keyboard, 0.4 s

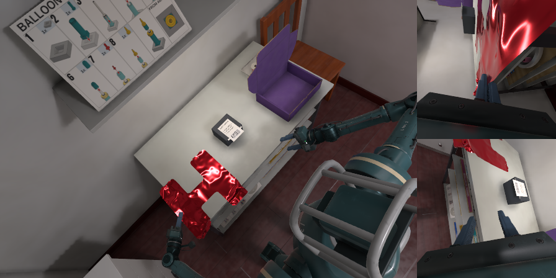R 139 1149 502, -77 63 11, -51 -71 49, 50. L -385 1241 212, 11 22 97, -20 96 -19, 2. Base. Camera 1247, -18 88 43, 98 20 0

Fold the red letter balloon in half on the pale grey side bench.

L> d5 r32 w5 k5 j5 x2
